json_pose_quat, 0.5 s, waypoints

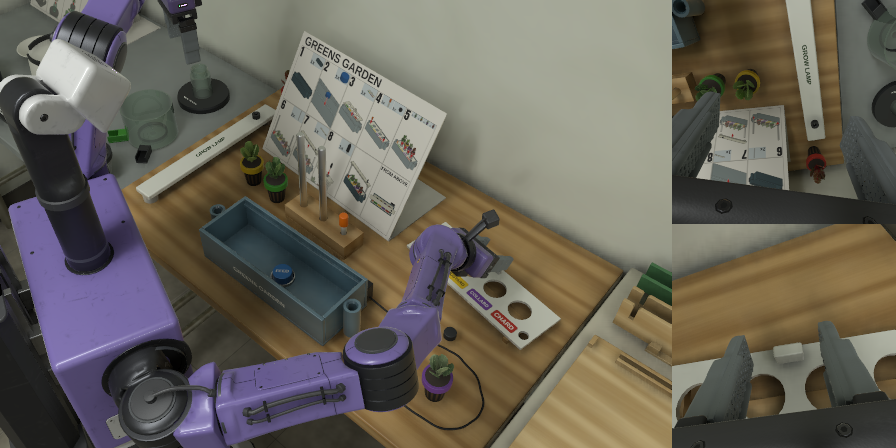R 750 -89 86, 80 13 -59, 17 -99 0, 52. L 352 470 359, 0 0 -100, 0 100 0, 94. Base. Camera 67 -749 1133, 31 61 -73, 89 -46 0
{"right": {"position": [0.750, -0.089, 0.086], "rotation": [0.036, -0.888, -0.076, -0.453], "gripper": 0.052}, "left": {"position": [0.352, 0.470, 0.359], "rotation": [0.000, 0.000, 1.000, 0.000], "gripper": 0.094}, "base": [0.000, 0.000, 0.000]}

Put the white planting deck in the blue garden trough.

{"right": {"position": [0.769, -0.084, 0.040], "rotation": [0.040, -0.887, -0.077, -0.454], "gripper": 0.036}}
